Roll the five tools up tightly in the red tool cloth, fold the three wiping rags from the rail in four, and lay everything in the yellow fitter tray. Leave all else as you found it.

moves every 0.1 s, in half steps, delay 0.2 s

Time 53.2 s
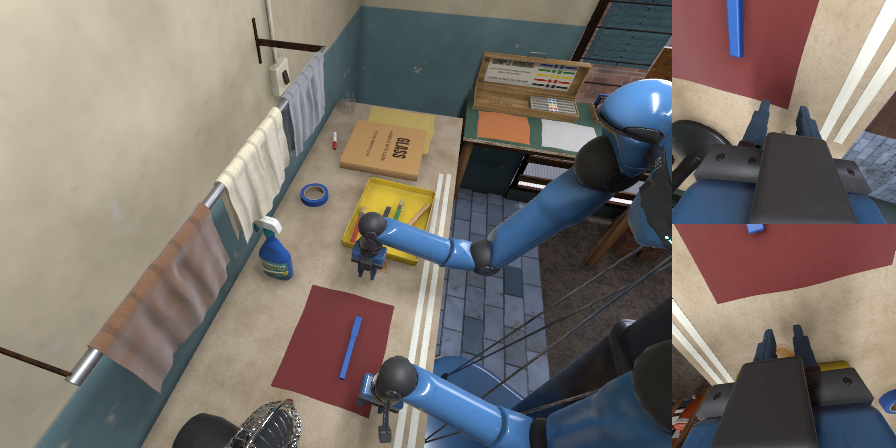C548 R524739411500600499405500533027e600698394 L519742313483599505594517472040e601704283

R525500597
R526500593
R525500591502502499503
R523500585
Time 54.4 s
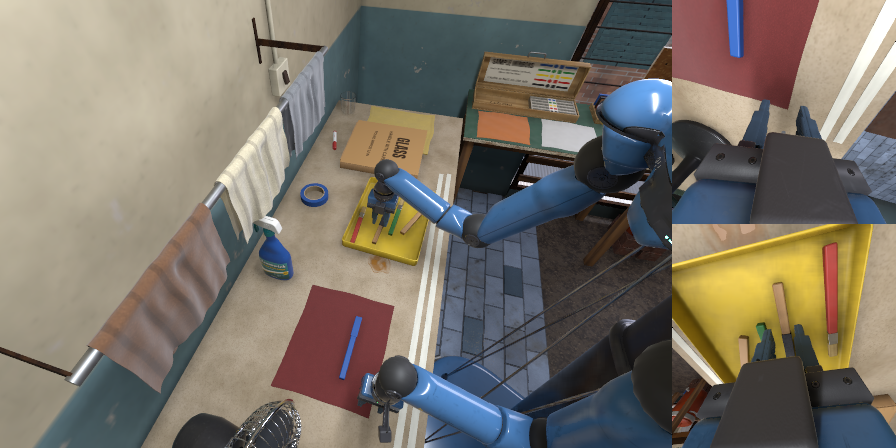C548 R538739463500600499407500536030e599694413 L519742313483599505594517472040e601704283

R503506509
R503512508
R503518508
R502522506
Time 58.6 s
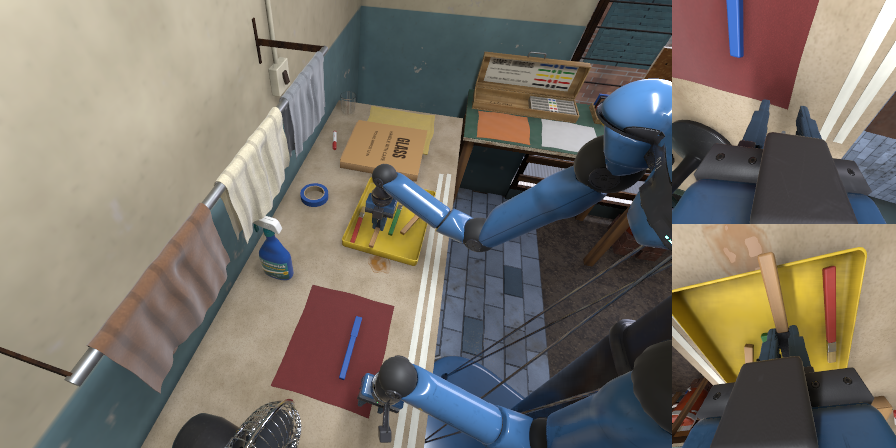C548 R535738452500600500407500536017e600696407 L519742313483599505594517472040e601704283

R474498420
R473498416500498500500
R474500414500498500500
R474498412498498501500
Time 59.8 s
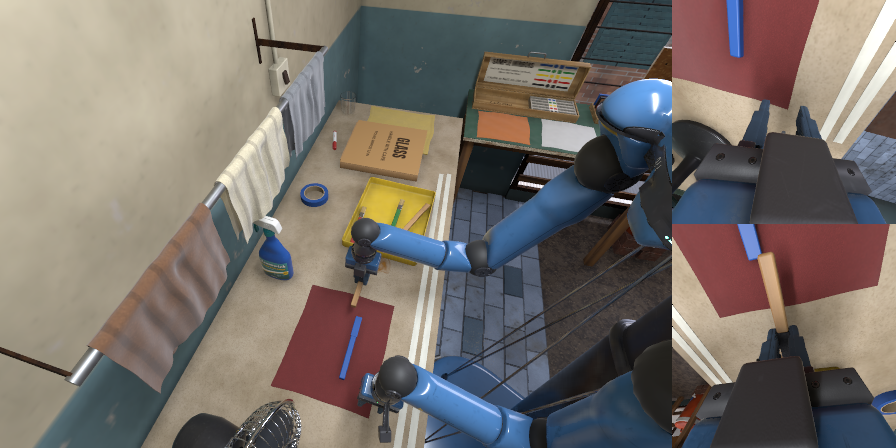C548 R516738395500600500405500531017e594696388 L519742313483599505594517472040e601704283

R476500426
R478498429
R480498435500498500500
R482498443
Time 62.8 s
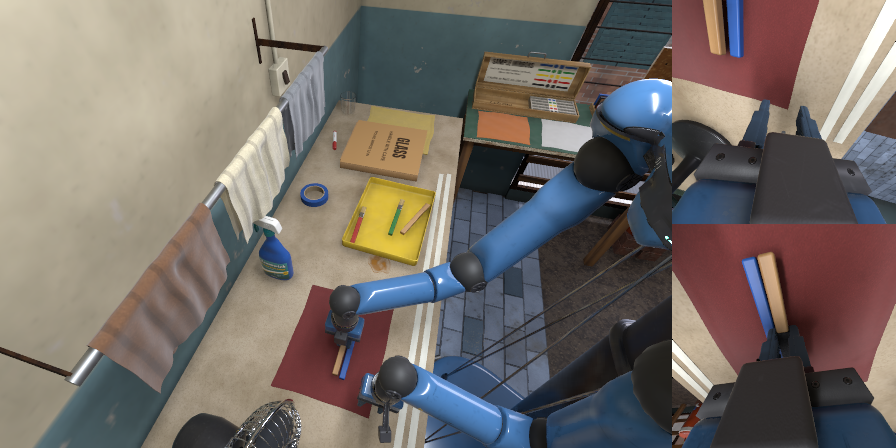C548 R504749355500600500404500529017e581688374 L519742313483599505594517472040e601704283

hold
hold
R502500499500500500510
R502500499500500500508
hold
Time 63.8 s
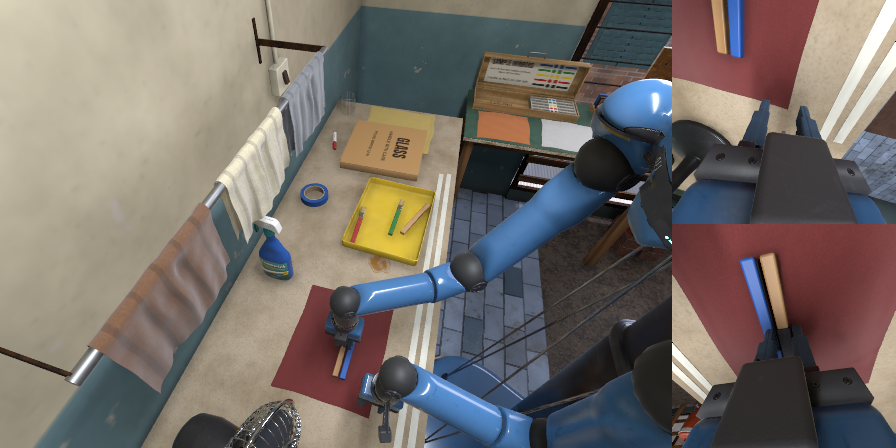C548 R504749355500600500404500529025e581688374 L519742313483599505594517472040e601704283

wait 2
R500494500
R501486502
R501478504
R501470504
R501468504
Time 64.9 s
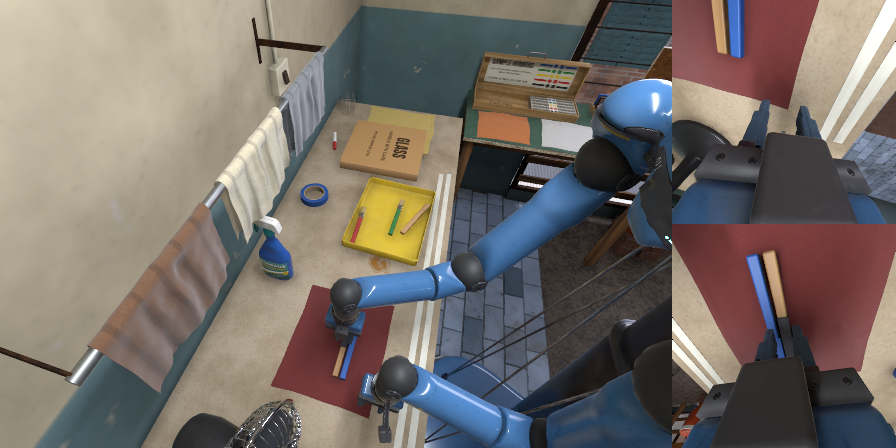C548 R504740356500600500404500529025e582688374 L519742313483599505594517472040e601704283

R506496517
R509500526
R514500535
R519500542
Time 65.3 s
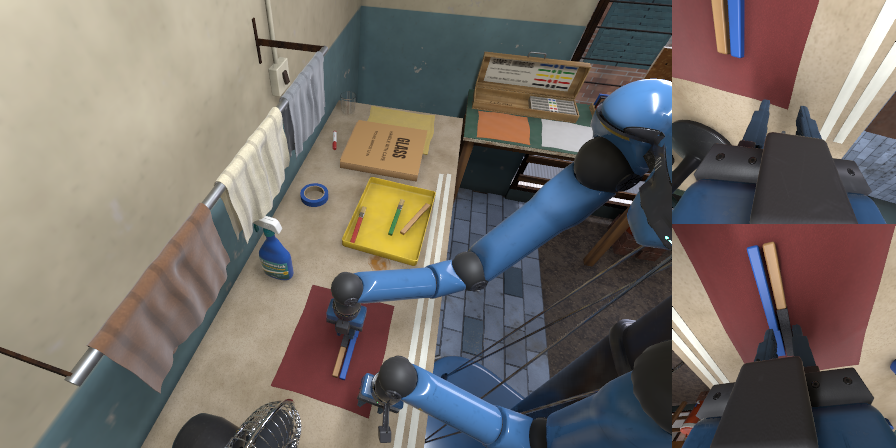C548 R505739359500600500404500529025e583690376 L519742312483599505594517472040e601704283

R522500552
R525500559
R527500567
R531500572500502500500
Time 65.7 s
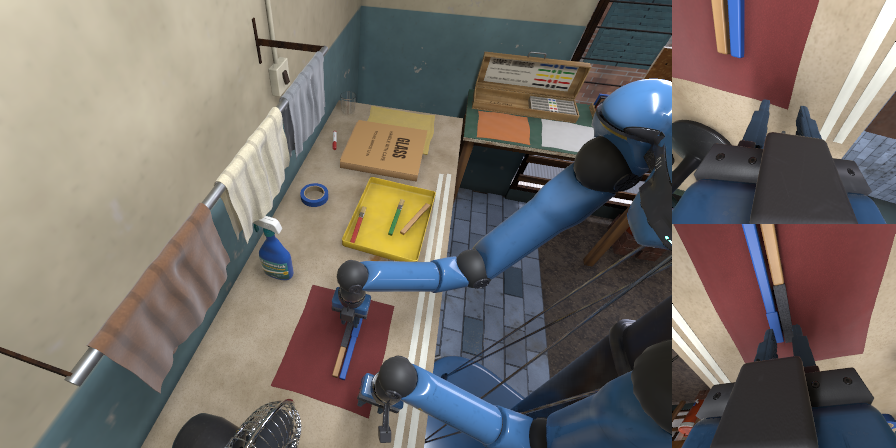C548 R510739369500600500404500529025e589693381 L519742313483599505594517472040e601704283

R533500577500502500503
R535500583
R536500585502502499500
R537500589
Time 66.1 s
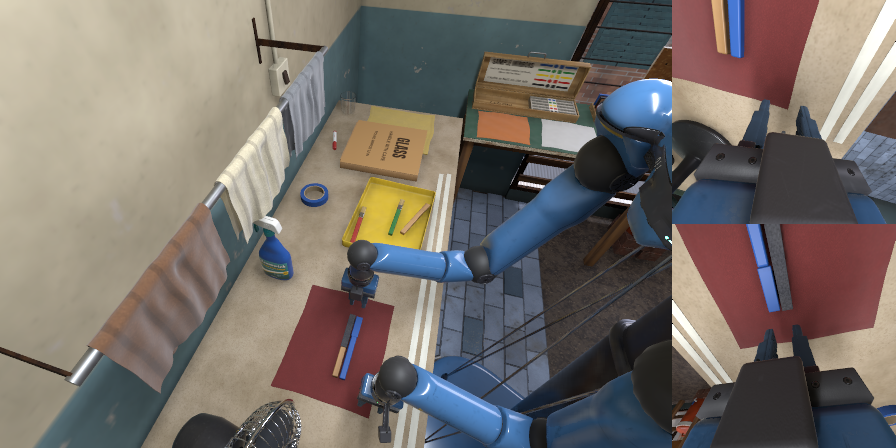C548 R517739386500600499405500530025e596697387 L519742313483599505594517472040e601704283

R538500591
R539500594499502498500
R539500594
R542500596502502499500
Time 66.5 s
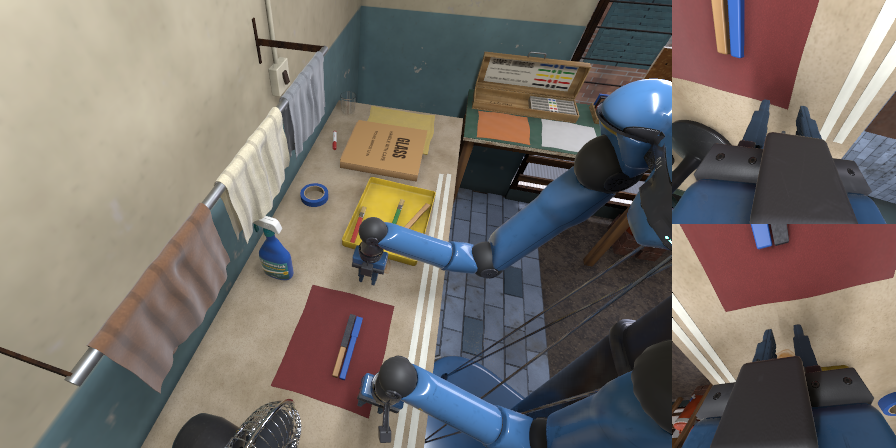C548 R524739403500600500405500531028e601699391 L519742313483599505594517472040e601704283

R541500594
R538500592
R538500592502502499500
R538500591
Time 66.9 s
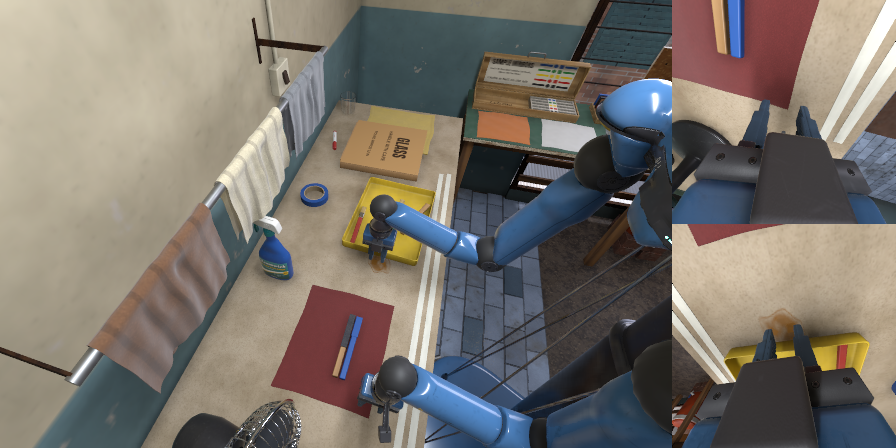C548 R534739427500600499405500532028e605699398 L519742313483599505594517472040e601704283

R537500587
R535500583500502500500
R534498579
R530498574
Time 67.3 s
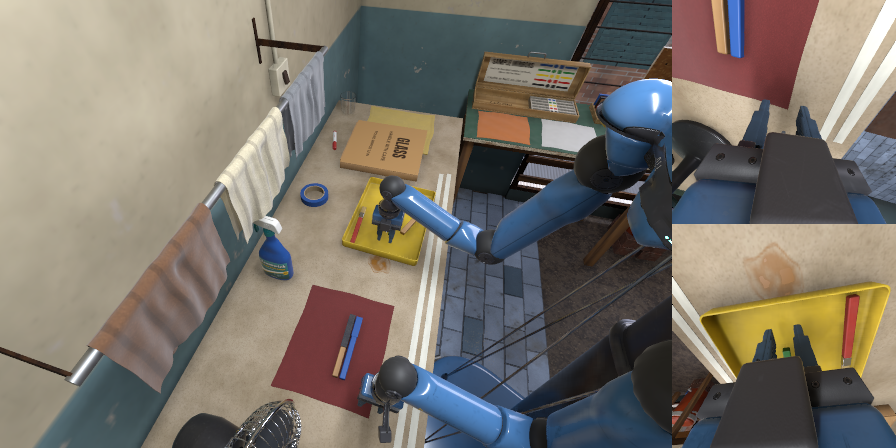C548 R542739447500600499406501533028e606699404 L519742313483599505594517472040e601704283

R528500569
R526500563
R523500555502502499500
R518500547
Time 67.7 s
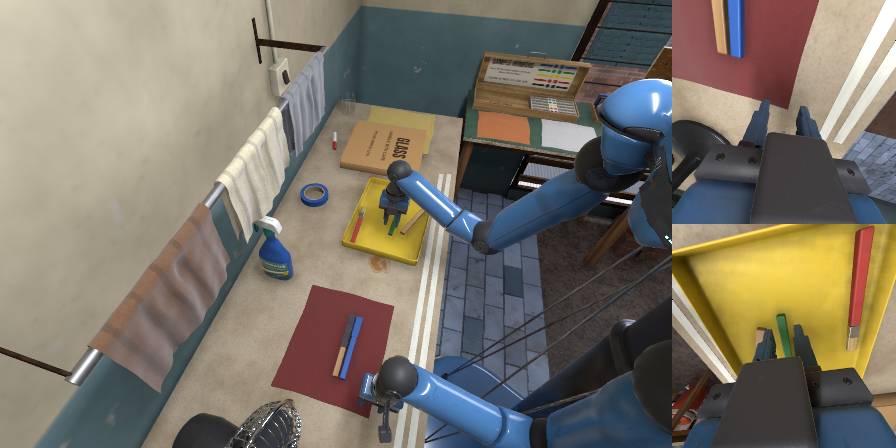C548 R549739463500600499406501534028e606697411 L519742313483598505594517472040e601704283

R516500539502500499503
R512498530
R509500520
R505504513
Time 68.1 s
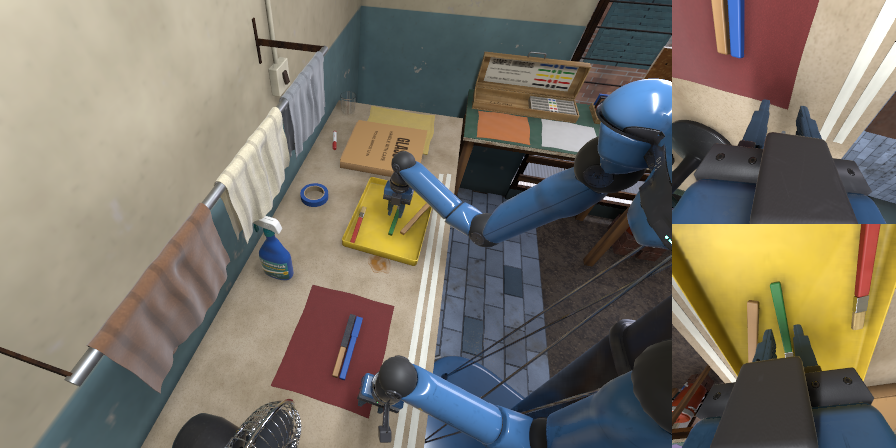C548 R553739473501600500406501534028e606695415 L519742313483599505594517472040e601704283

R503506509
R503512508
R503518508
R503522508
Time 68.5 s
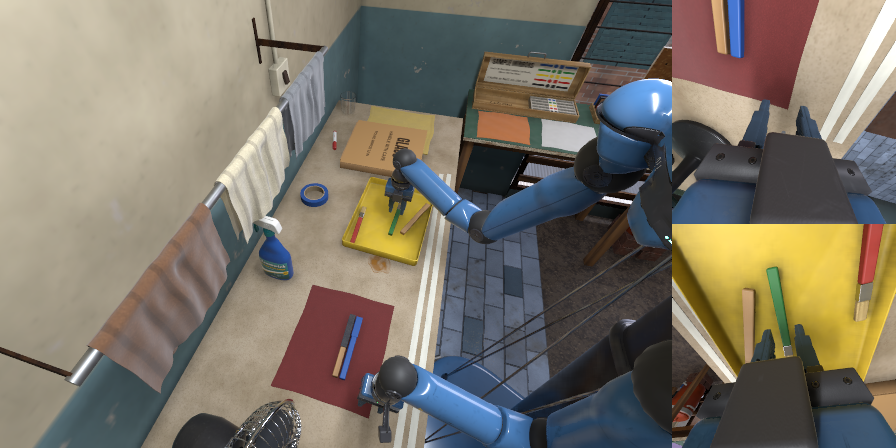C548 R554741476501600500406501534031e606695416 L519742313483599505594517472040e601704283

R502524506
R501524504
R501524504
R501522504
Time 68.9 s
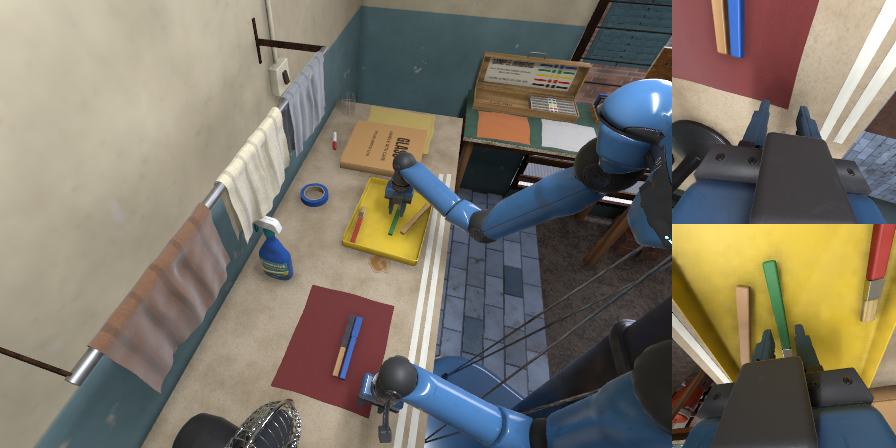C548 R555745477501600500406501534031e606695417 L519742313483599505594517472040e601704283

R501518504
R501514502
R501508502
hold
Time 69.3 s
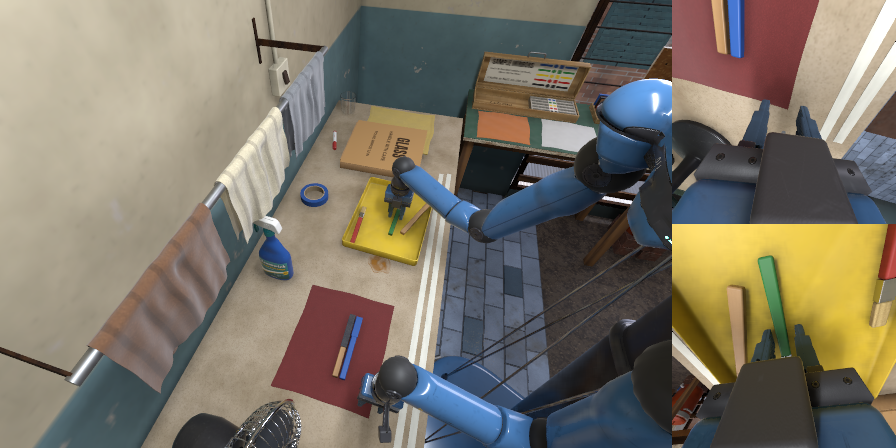C548 R555751478501600500406501534031e606695417 L519742313483599505594517472040e601704283

R500500500
hold
hold
R502500499500500500469
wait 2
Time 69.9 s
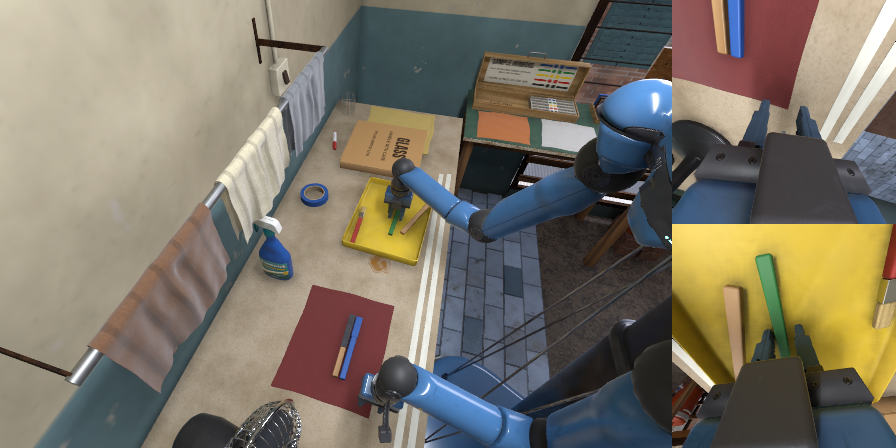C548 R555752479501600500406501534031e606695417 L519742313483599505594517472040e601704283

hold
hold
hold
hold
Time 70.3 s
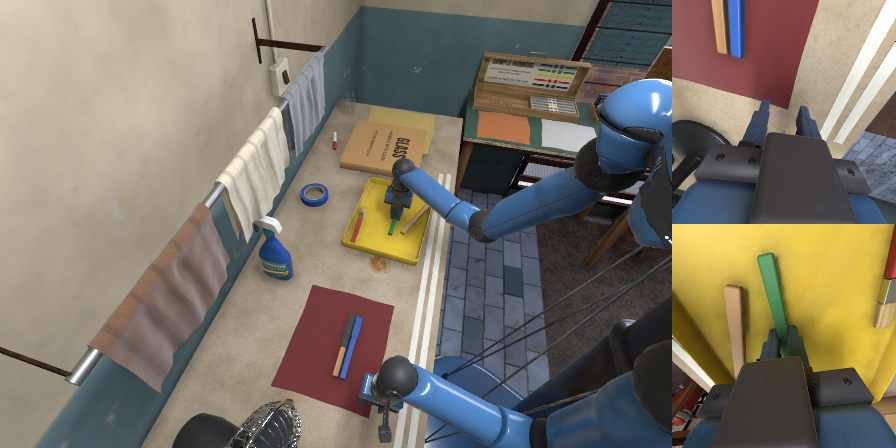C548 R555752478501600500406501534015e606695417 L519742313483599505594517472040e601704283

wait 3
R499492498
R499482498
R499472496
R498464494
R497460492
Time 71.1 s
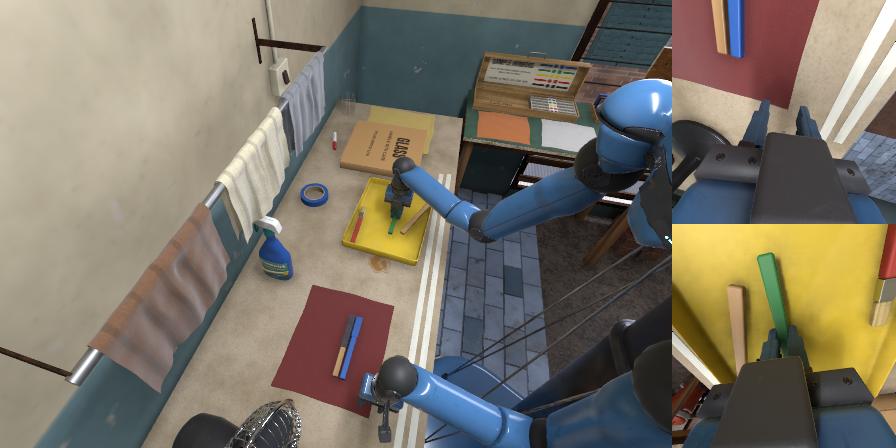C548 R555748478501600500406500534015e606695417 L519742313483599505594517472040e601704283

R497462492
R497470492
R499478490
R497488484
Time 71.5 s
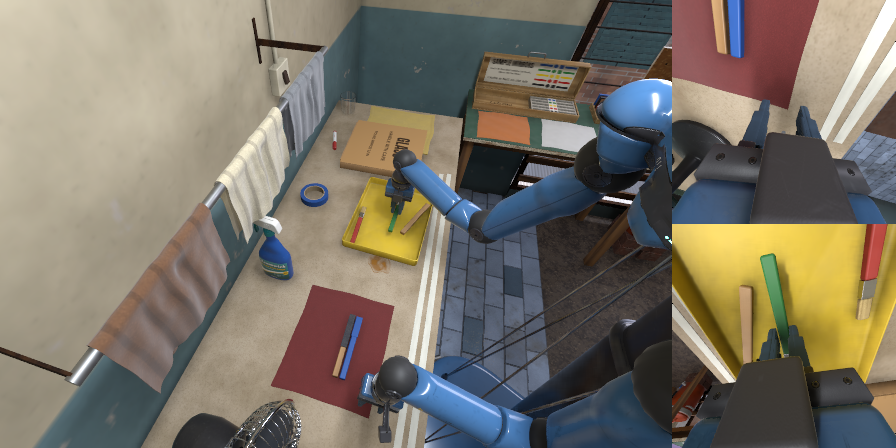C548 R554740476501600500406500534012e605695417 L519742313483599505594517472040e601704283

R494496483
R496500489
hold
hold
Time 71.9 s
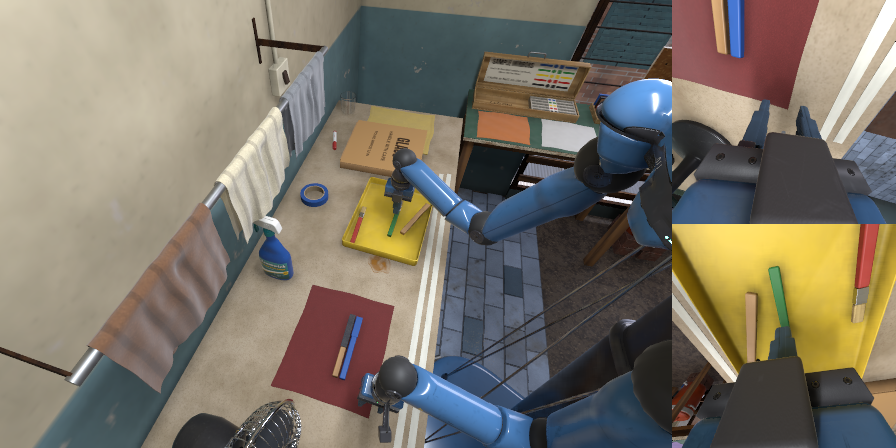C548 R553739473501600500406501534000e606695415 L519742313483599505594517472040e601704283

R501502502500500500510
R501504504500500500515
R503508508
R503512509500500500522
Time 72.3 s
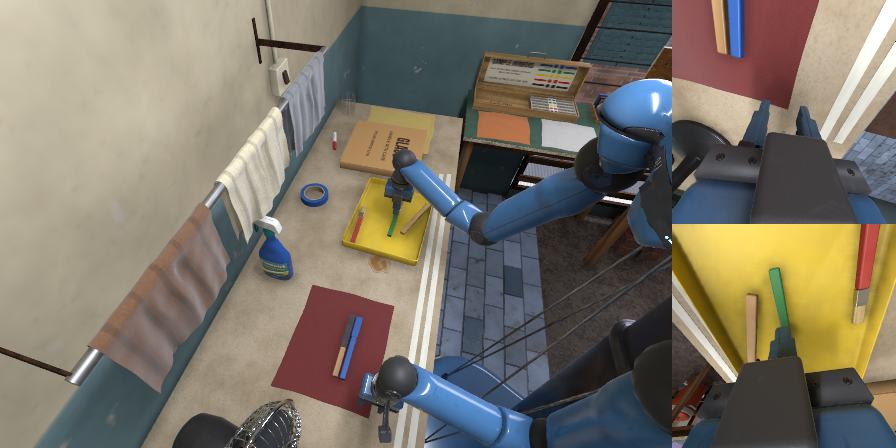C548 R553739474501600500406501534000e606695415 L519742313483599505594517472040e601704283

R503514509
R503516509501500502508
R503516509
R503514508
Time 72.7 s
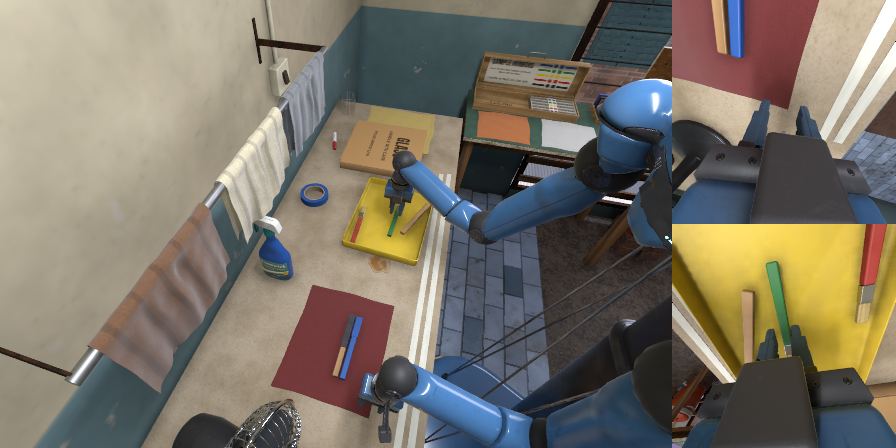C548 R554742476500600500406500534030e606695416 L519742313483599505594517472040e601704283

R501514504
R501514502
R500516500
R500516500
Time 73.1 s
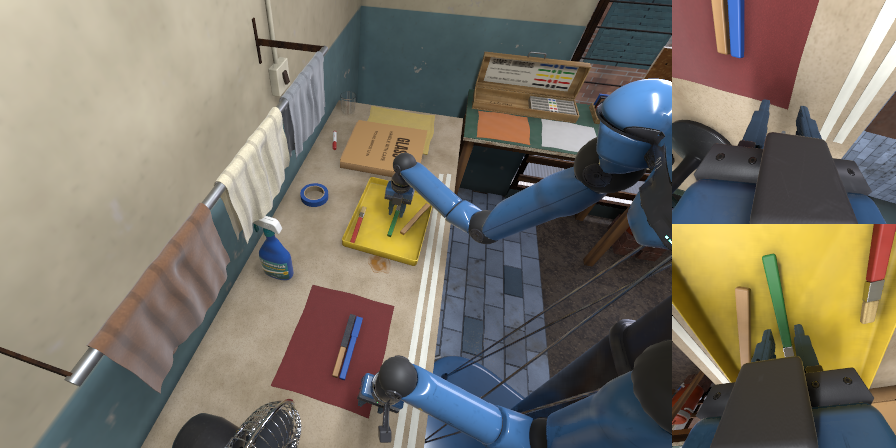C548 R554746477500600500406500534030e606695416 L519742313483599505594517472040e601704283

R500516500
R501516502
R500516500
R500512500
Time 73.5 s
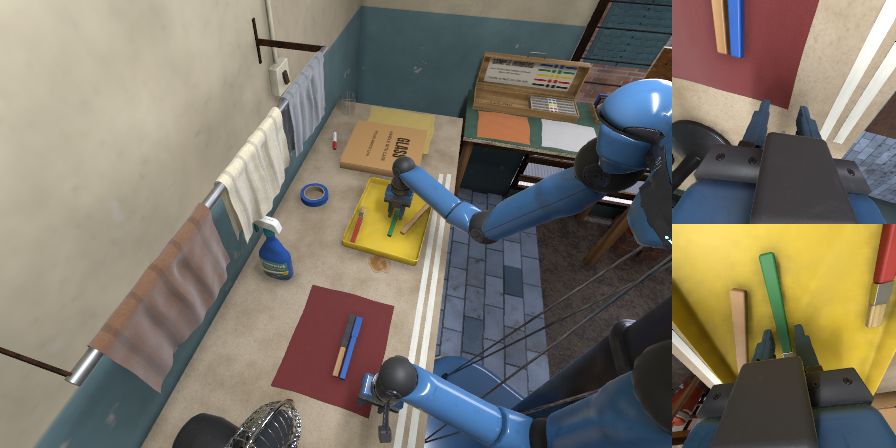C548 R554750477500600500406500534030e606695416 L519742313483599505594517472040e601704283

R500508500
R502506499
hold
hold
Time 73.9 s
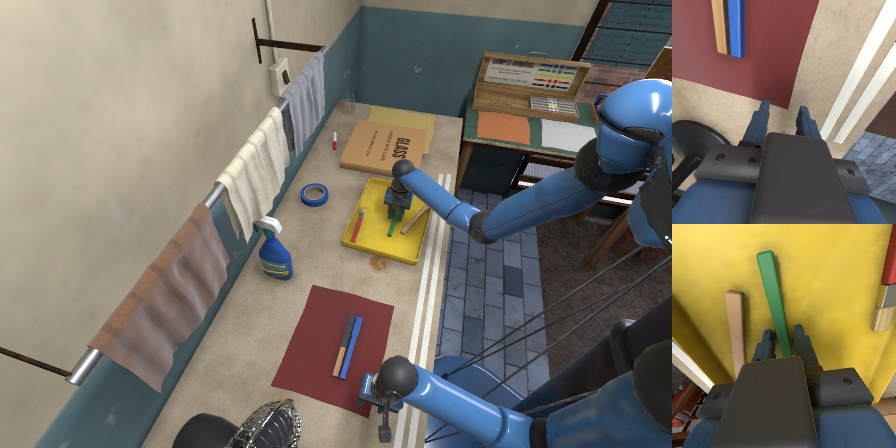C548 R554752477500600500406500534030e606695416 L519742313483599505594517472040e601704283

hold
R500498500498502501470
hold
R500500500500500500500
R500500500
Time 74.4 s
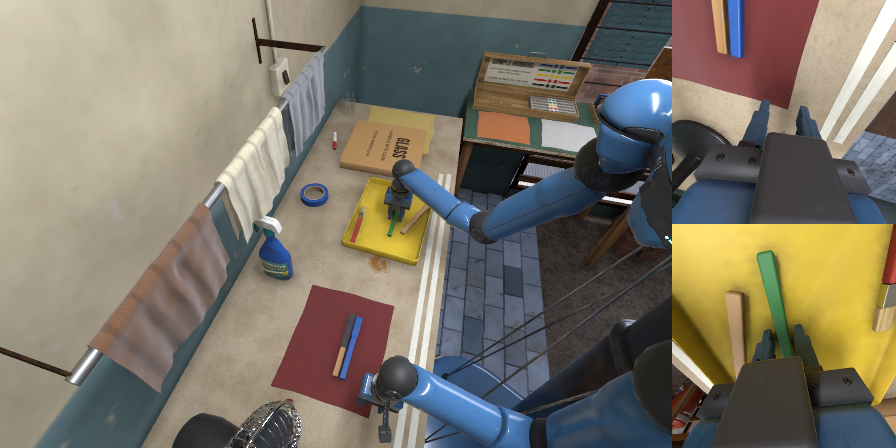C548 R555752477500600500406500535023e606695416 L519742313483599505594517472040e601704283

hold
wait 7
R500496500
R500494500
R499488498
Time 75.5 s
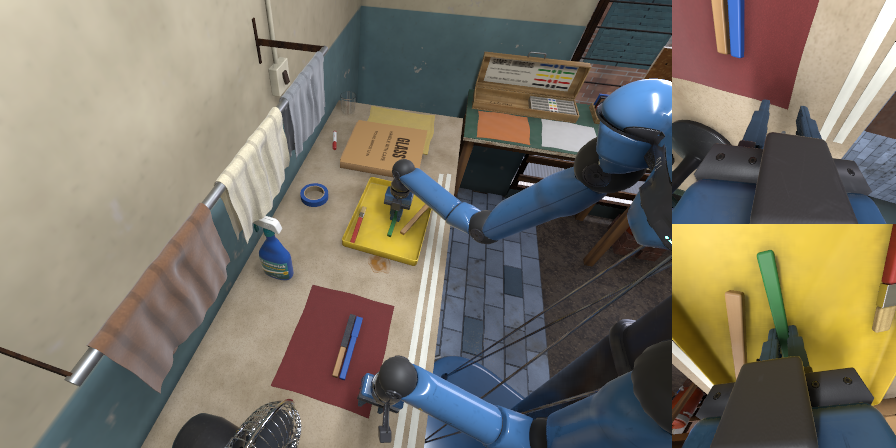C548 R554752477500600500406500535015e606695416 L519742313483599505594517472040e601704283

R499484498
R499480498
R499478498
R501478496
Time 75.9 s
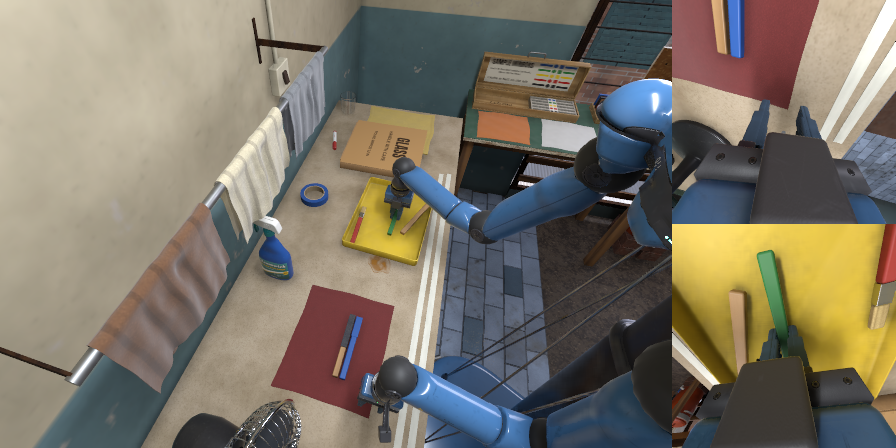C548 R554748477500600500406500535015e606695416 L519742313483599505594517472040e601704283

R499478496
R499480498
R499482498
R499486498
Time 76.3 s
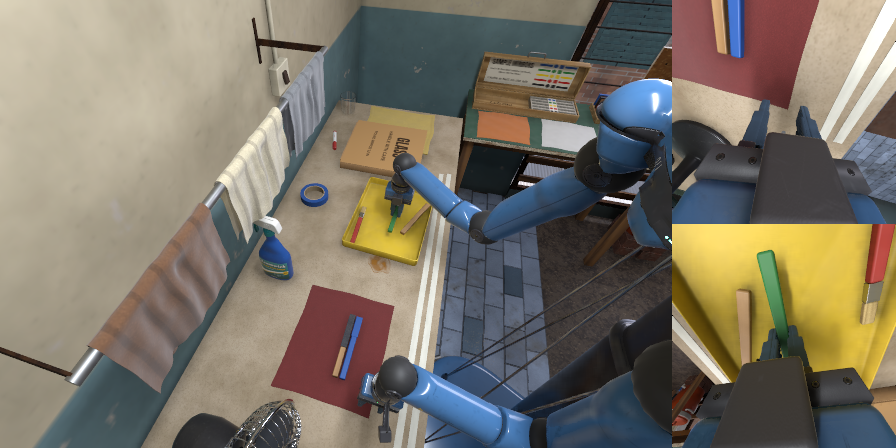C548 R554744476500600500406500535015e606695416 L519742313483599505594517472040e601704283

R500492500
R500496500
hold
hold
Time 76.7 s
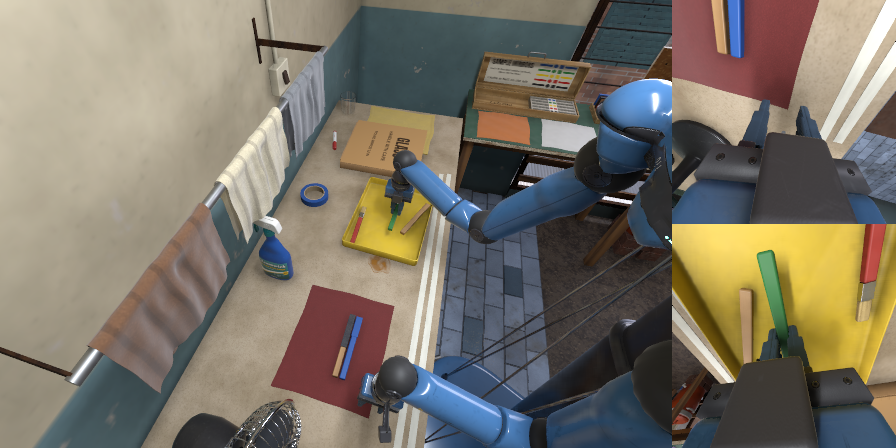C548 R554742476500600500406500535015e606695416 L519742313483599505594517472040e601704283

R499498496
R497496492
R497492486
R495490480
R491490475
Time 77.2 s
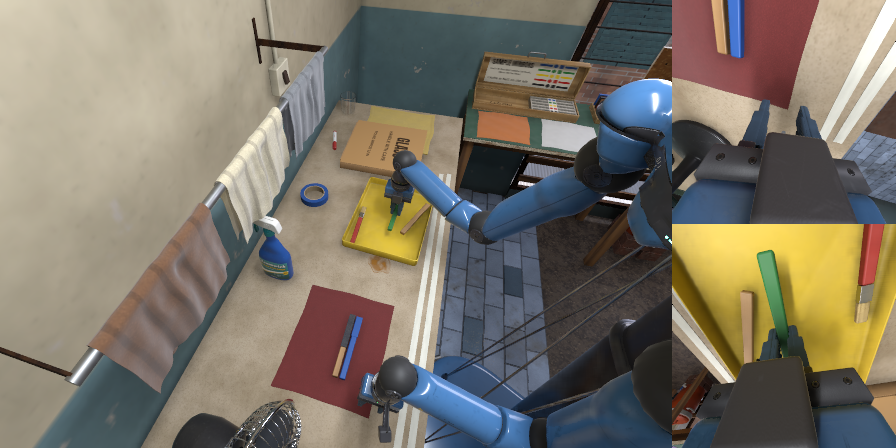C548 R553741474500600500406500535015e606695415 L519742313483599505594517472040e601704283

R490490472
R489494470
R489496468
R488498464
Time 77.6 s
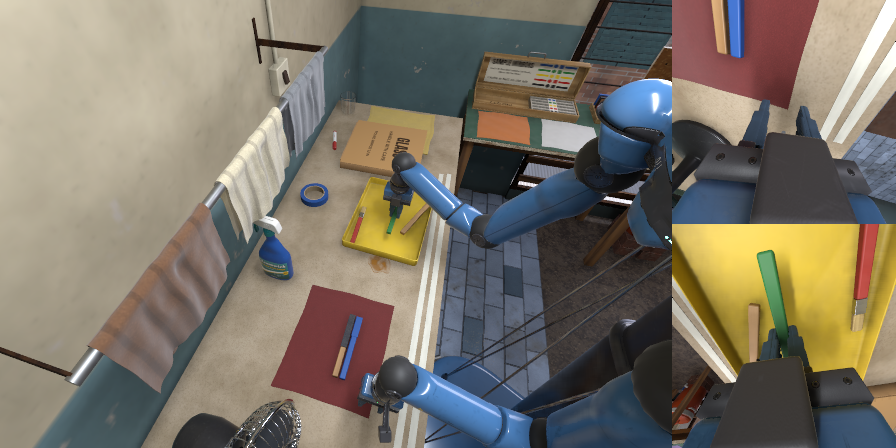C548 R551739469500600500406500535015e606696412 L519742313483599505594517472040e601704283

R486498460
R483498451
R480500443
R476500436500498500500
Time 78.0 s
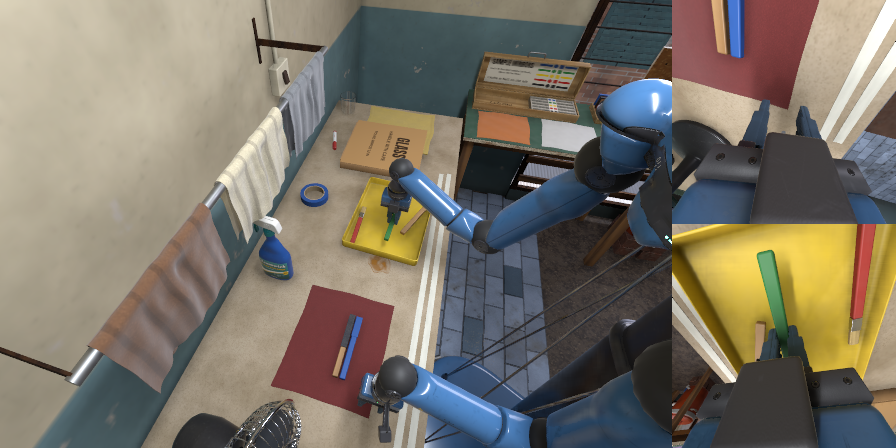C548 R548739459500600500406500535015e607698408 L519742313483599505594517472040e601704283

R474498431
R471500423
R469500418498498501500
R468500414
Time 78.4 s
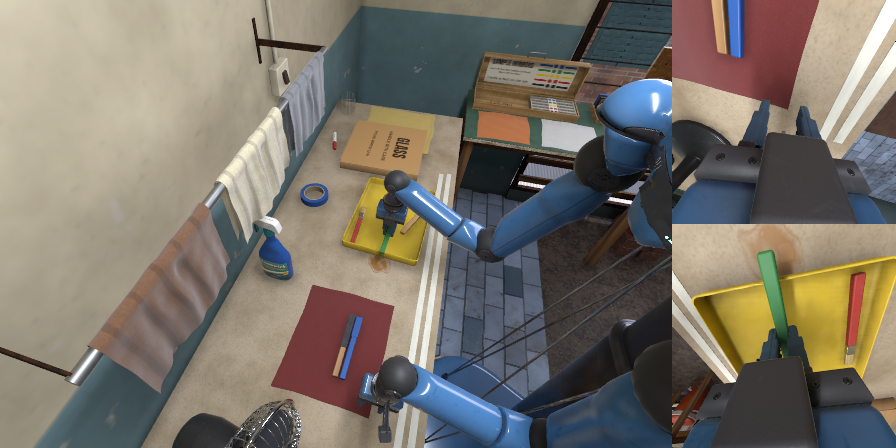C548 R542739444500600500406500534015e608699402 L519742313483599505594517472040e601704283

R467500412
R465500411500498500500
R463500407
R465500404498498501500
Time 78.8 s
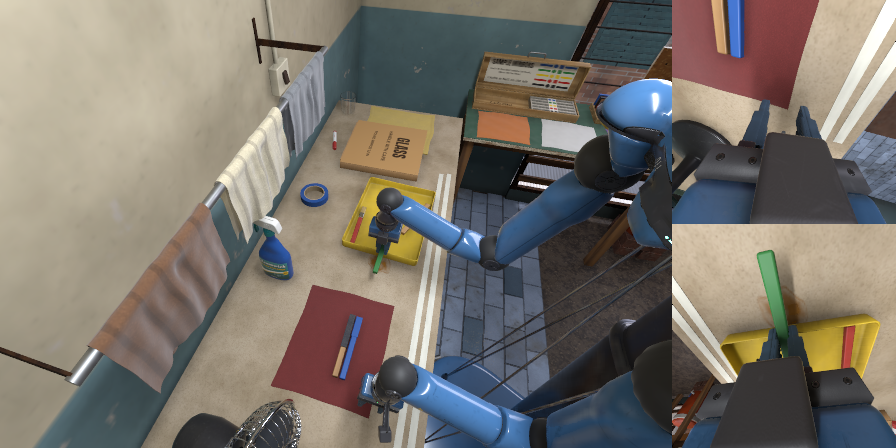C548 R535739424500600501406500533015e607700396 L519742313483599505594517472040e601704283

R465498404498498501500
R463498407
R464500409500498500500
R467500410
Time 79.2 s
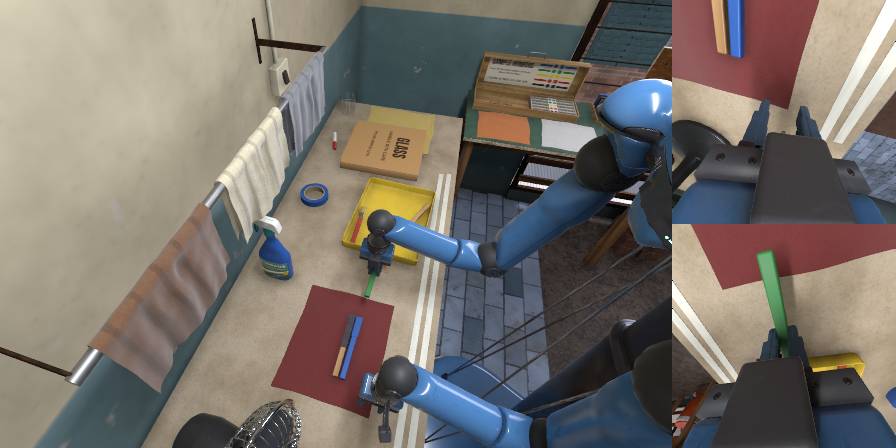C548 R527739403500600500405500532015e603699391 L519742313483599505594517472040e601704283

R466498414498498501500
R467498418498498501500
R471498421
R475500428498498501500
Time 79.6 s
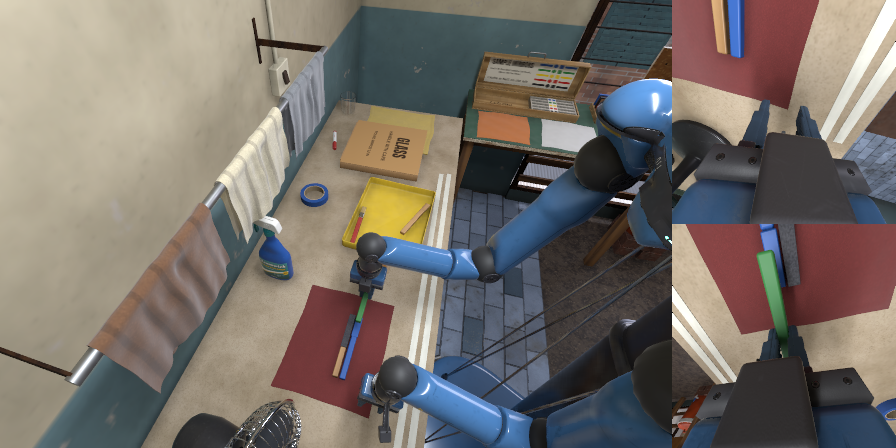C548 R519739384500600500405500530015e597697385 L519742313483599505594517472040e601704283

R475500435
R478498442
R482498449500498500500
R485500457
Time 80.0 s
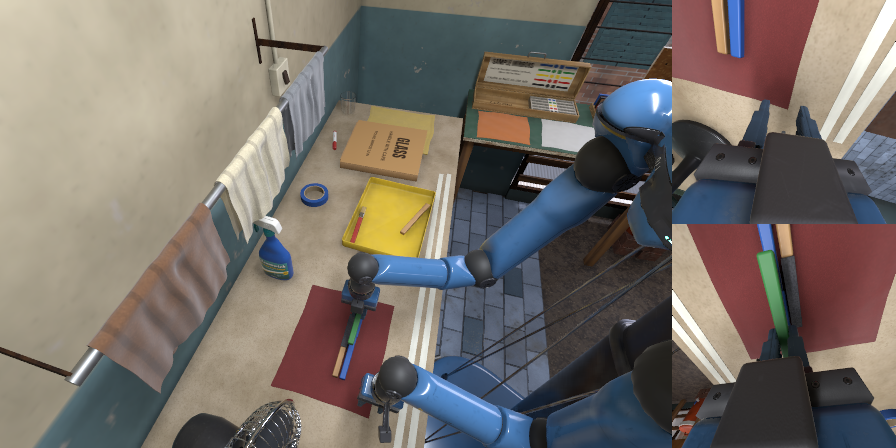C548 R514739369500600500405500530015e591694380 L519742313483599505594517472040e601704283

R488500466
R491502474
R493506479
R495512480
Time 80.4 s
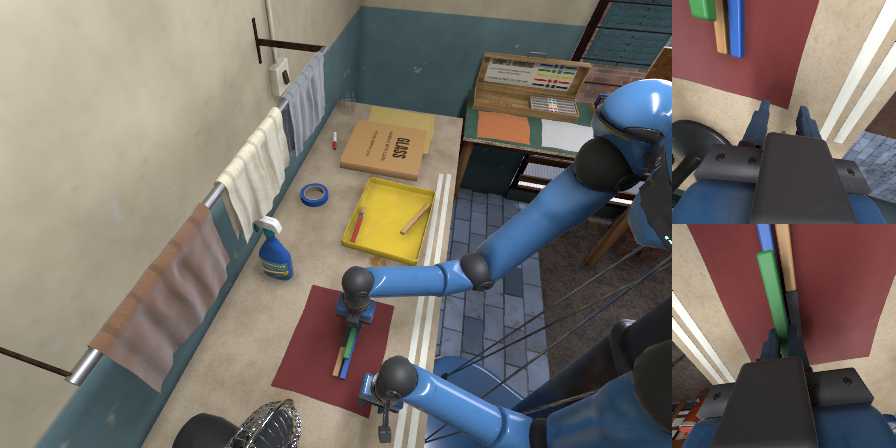C548 R511739361500600500404500529015e588692377 L519742312483599505594517472040e601704283

R496516482
R494518483
R495520485
R495520487
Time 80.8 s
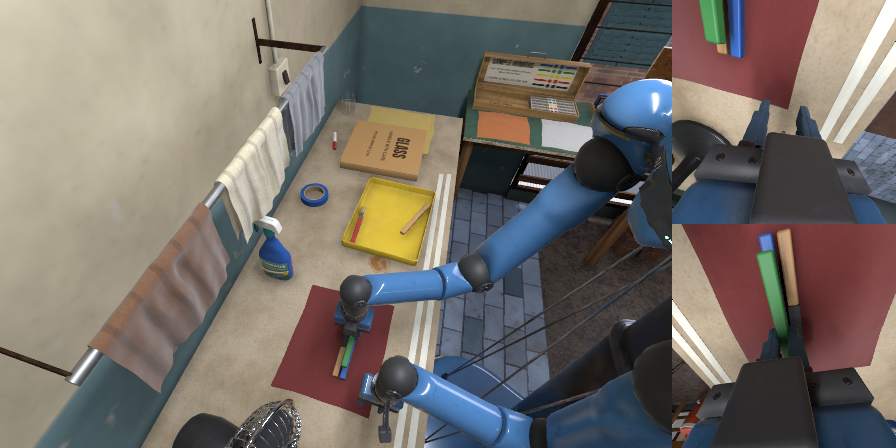C548 R509743357500600500404500529015e587691375 L519742313483599505594517472040e601704283

R497518491
R500512494
R499508496
R499504498
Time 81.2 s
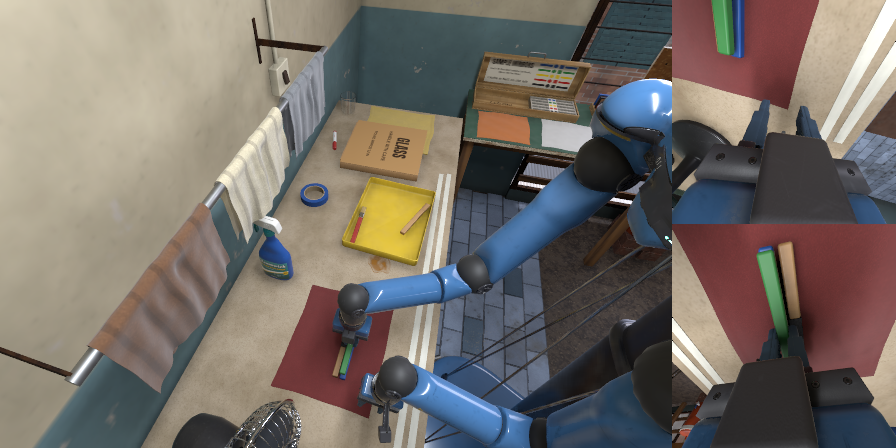C548 R509747354500600500404500529015e586691374 L519742313483599505594517472040e601704283

hold
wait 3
R502502499
R500504500
R500504500
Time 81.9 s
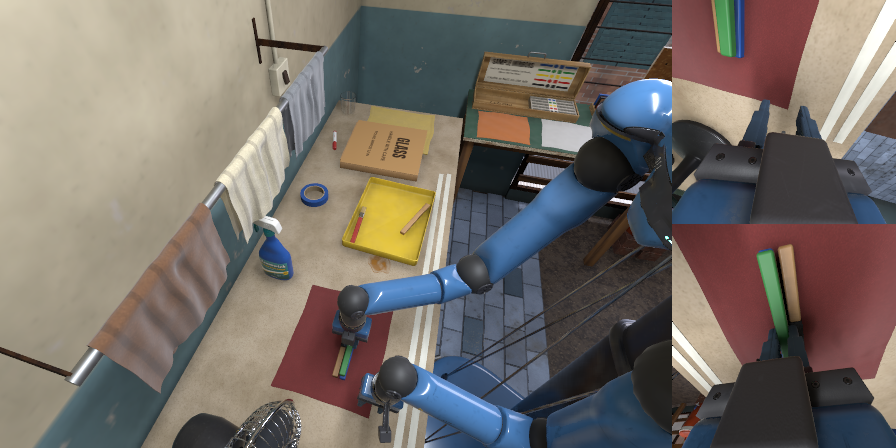C548 R509748354500600500404500529015e586691374 L519742313483599505594517472040e601704283

R500504500
R500506500
R500504500
R500504500
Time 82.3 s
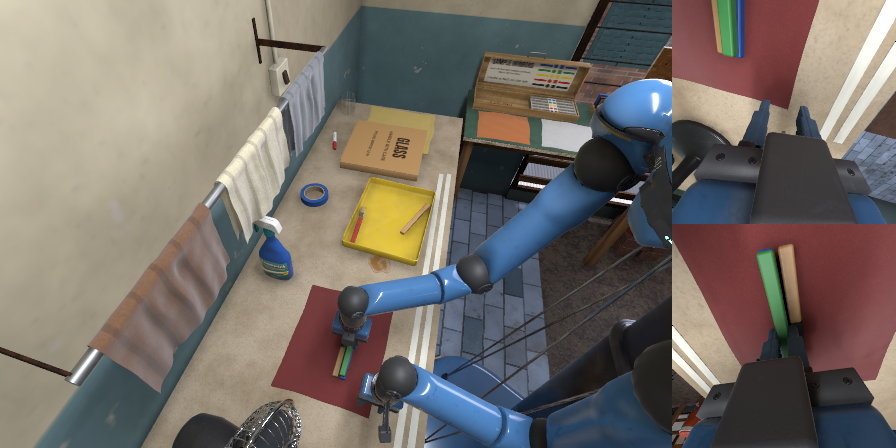C548 R509749354500600500404500529015e586691374 L519742313483599505594517472040e601704283

R500504500
R500500500
hold
hold
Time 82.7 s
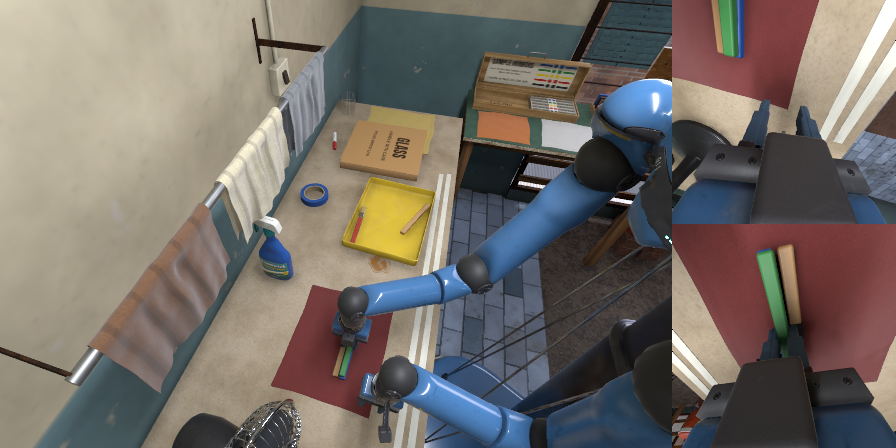C548 R508749354500600500404500529015e586691374 L519742313483598505594517472040e601704283

hold
R503500501
hold
hold
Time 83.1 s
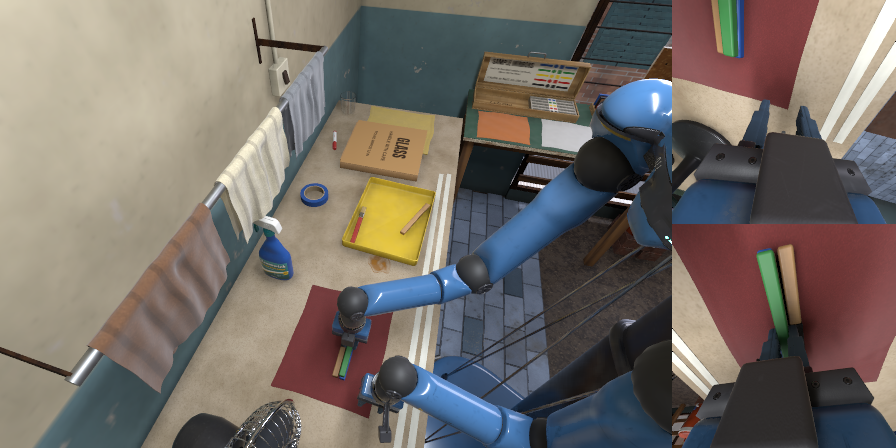C548 R508749354500600500404500529015e586691374 L519742313483599505594517472040e601704283

R500502500500500500510
R500502500500500500509
R500500500
hold
hold
